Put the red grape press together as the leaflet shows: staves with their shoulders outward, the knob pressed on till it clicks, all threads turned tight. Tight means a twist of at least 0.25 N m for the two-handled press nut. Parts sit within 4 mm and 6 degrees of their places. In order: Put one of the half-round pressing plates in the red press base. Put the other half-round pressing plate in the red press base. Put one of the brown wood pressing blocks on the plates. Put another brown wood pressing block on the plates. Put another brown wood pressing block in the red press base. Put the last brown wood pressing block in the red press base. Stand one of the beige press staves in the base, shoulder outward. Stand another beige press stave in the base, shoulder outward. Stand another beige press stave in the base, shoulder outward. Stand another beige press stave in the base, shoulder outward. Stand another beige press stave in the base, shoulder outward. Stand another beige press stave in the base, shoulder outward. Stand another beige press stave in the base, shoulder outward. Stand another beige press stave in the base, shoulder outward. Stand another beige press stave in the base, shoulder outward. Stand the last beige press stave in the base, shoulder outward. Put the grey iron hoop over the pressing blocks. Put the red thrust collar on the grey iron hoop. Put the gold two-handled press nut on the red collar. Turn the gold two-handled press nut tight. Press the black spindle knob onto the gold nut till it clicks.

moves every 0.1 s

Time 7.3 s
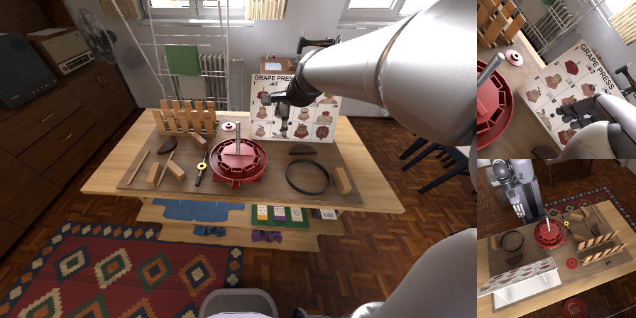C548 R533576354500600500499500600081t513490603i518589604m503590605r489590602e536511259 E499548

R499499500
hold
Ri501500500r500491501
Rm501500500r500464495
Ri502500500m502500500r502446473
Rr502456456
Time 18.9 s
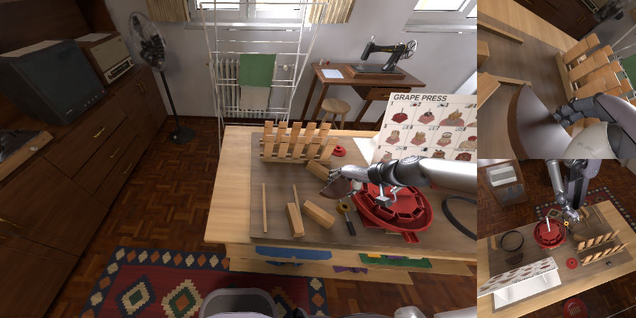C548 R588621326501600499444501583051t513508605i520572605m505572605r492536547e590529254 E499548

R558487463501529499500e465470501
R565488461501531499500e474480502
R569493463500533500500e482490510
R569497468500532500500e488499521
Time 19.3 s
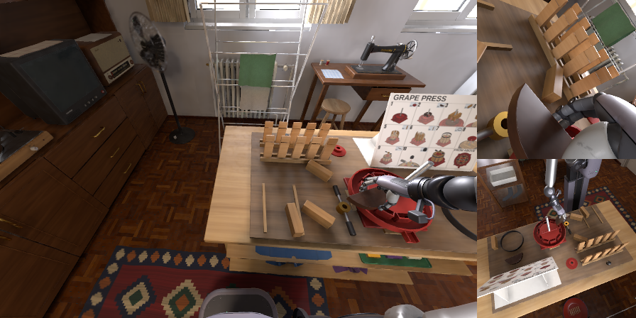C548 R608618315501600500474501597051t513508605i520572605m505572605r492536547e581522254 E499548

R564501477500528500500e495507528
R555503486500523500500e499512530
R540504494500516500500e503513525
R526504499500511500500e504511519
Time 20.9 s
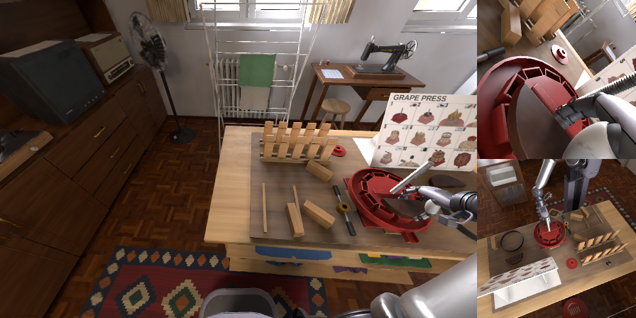C548 R630620309501600499507501600051t513508605i520572605m505572605r492536547e580526266 E499548

R505514504
R503514503
R501509501
hold
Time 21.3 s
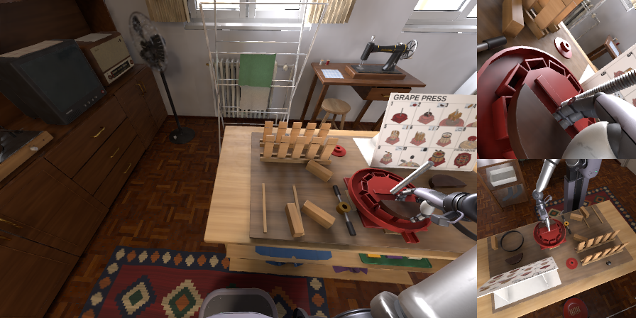C548 R632624310502600496508503600051t513508605i520572605m505572605r492536547e582529268 E499548

R499500500500500499500
R499499500
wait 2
Rt501512499i500494500m500494499
Rt500501500i500499500m500499500
Rt500499500i500502500m500502500
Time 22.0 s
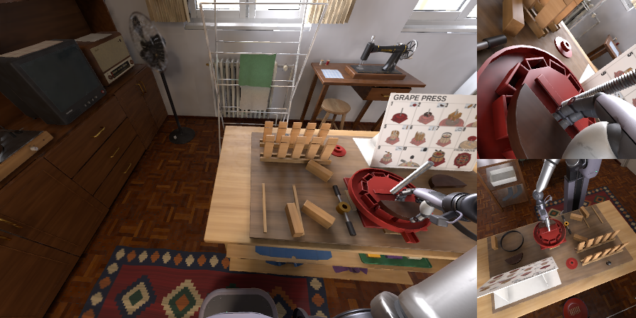C548 R632625310503600496508503600052t513508605i520572605m505572605r492536547e582529268 E499548

Rt500498500i500503500m500503500
Rt500497500i500504500m500504500
Rt500492500i500506500m500506500r500499502
Rt500494500i500504500m500504500r500499504
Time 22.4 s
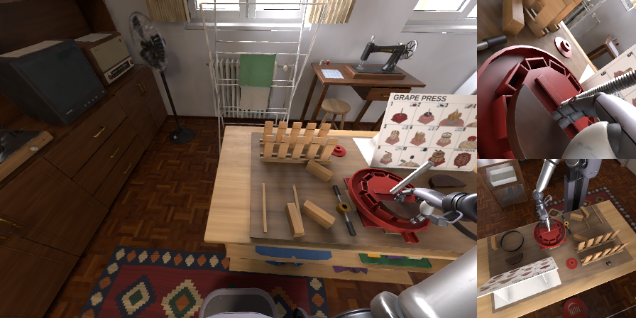C548 R632625310503600496508503600061t513503605i520577605m505577605r492536547e582529268 E499548

Ri500501500m500502500r500500505
R500499499501503500500r500499505
R501498499504507500500r500499505e501498496
R504497498509515499500e499496494
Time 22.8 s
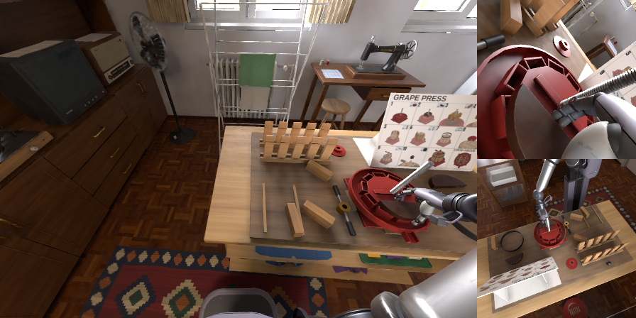C548 R632624310503600498510502599067t513499605i520578605m505579605r492534553e582528267 E499548

R506496496514524499500e497494494
R508496495516529497500t500501500r500500501e493495500
R508496494516529496500e488497511
R507497497513524496500e486501518
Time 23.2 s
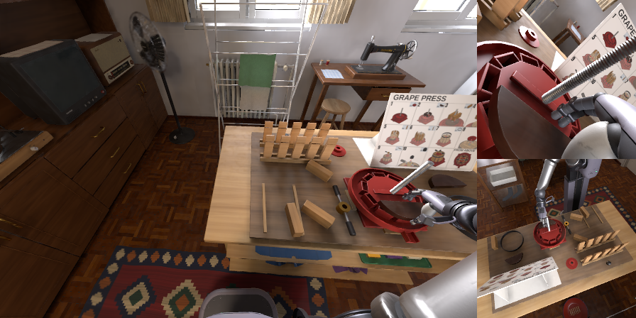C548 R634623310506599512536486592066t513500605i520578605m505579605r492534555e580527267 E499548

R506498504509517497500e489503518
R504498512505510498500e494504513
R502498518
R501499519501502499500
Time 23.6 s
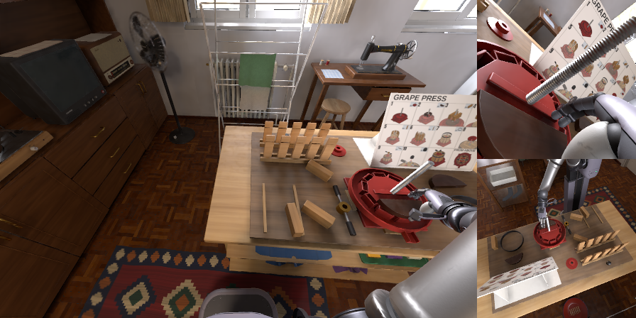C548 R636623312511598519549478584066t513500605i520578605m505579605r492534555e578528272 E499548

R500499519
R500499515
hold
hold
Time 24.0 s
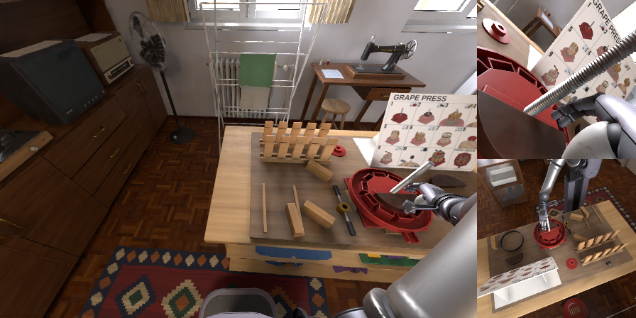C548 R637623317511598519550478584066t513500605i520578605m505579605r492534555e577529274 E499548

hold
hold
R498495497t500499500i500501500
R499490494
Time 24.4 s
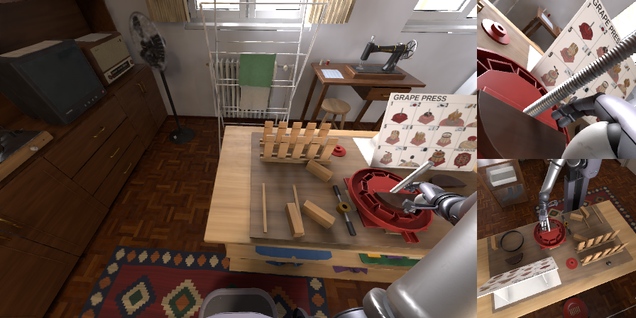C548 R637622317511598519550478584067t513500605i520579605m505579605r492534555e577529274 E499548

R504482494499498501500
R511474498498497502500e499492489
R517461509496495503500e494495498
R520450520495493503500e488499511
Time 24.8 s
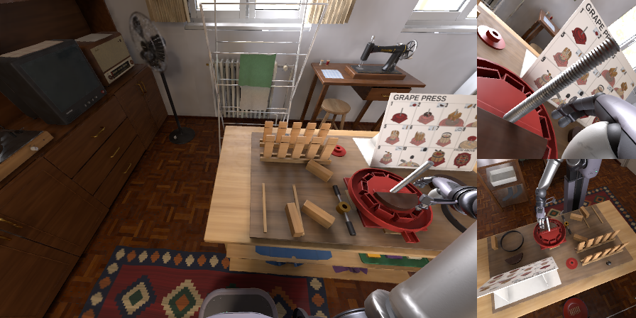C548 R640614318509598517547481586068t513499605i520579605m505579605r492534555e576526271 E499548

R517440528493492502500e482502519
R510435532493491501500e481504522
R503432531493492500500e480502519
R497432527495492498500e482500514
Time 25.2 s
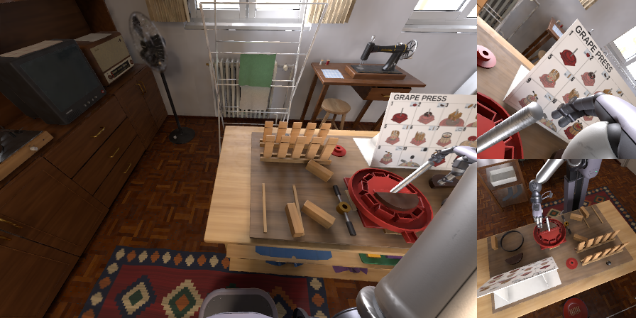C548 R644593327506599511538487592068t513499605i520579605m505579605r492534555e570527277 E499548

R494439522497493497500
R492448518498494497500
R492462514499496497500
R493474510499497497500
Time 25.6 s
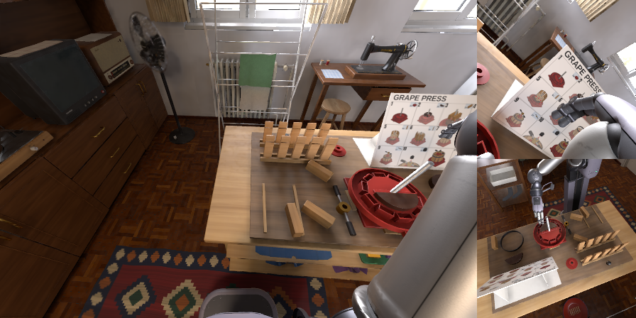C548 R642578333509599509532489594068t513499605i520579605m505579605r492534555e566526279 E499548

R495486506500498498500
hold
hold
hold
hold
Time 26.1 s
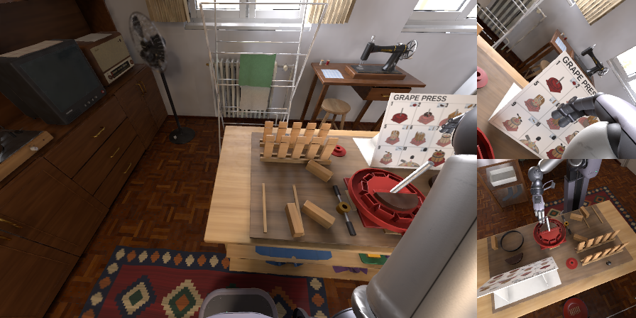C548 R642575334510599509530488595068t513499605i520579605m505579605r492534555e565525279 E499548

B500497500
B499486500
B497471500
B495457501
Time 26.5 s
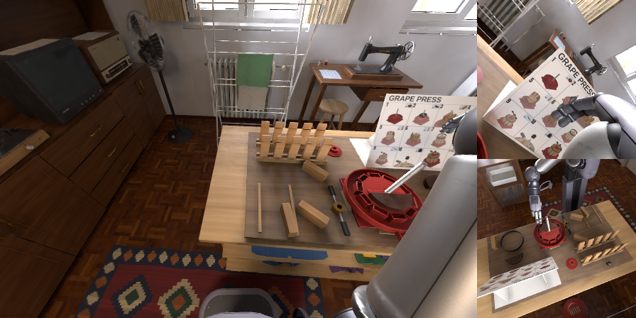C548 R642575334511599509530488595068t513499605i520579605m505579605r492534555e564525279 E499548

B494447501
B494441501
B494439501
B495442501
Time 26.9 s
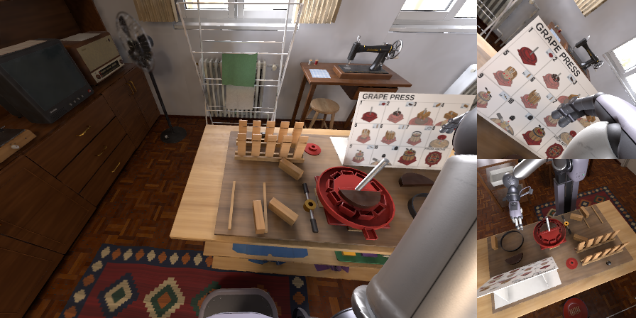C548 R642575334510599509530488595068t513499605i520579605m505579605r492534555e562526279 E499548

B495449501
B496459501
B497472500
B499487500
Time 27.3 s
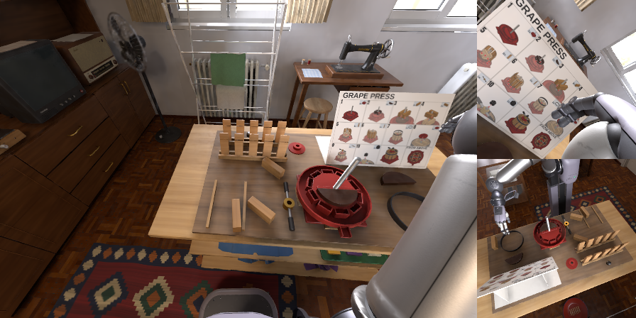C548 R641576334510599509530488595068t513499605i520579605m505579605r492534555e562525279 E499548

hold
hold
hold
hold
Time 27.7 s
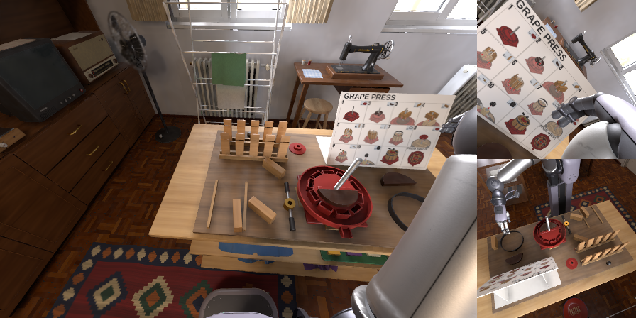C548 R642575334510599509530488595068t513499605i520579605m505579605r492534555e565525279 E499548

hold
hold
hold
hold
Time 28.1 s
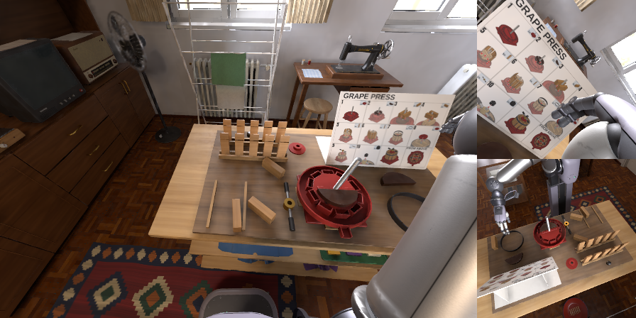C548 R642575334510599509530488595068t513499605i520579605m505579605r492534555e565525279 E499548

hold
R503507504499499498500
R506517508497498496500
R511534514495496493500
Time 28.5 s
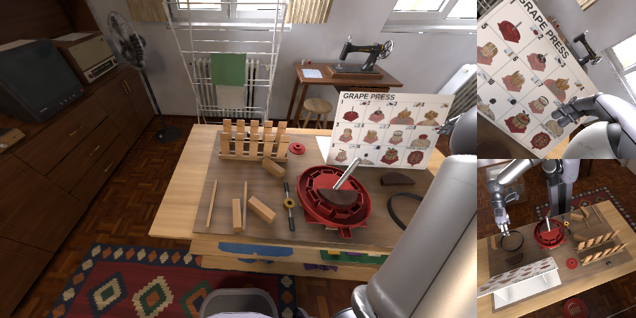C548 R643578336512599508529489595068t513499605i520579605m505579605r492534555e566526280 E499548

R515549518494495491500
R518561520493494489500e519532520
R519568521493493488500e521538522
R519571521493493488500e522542521
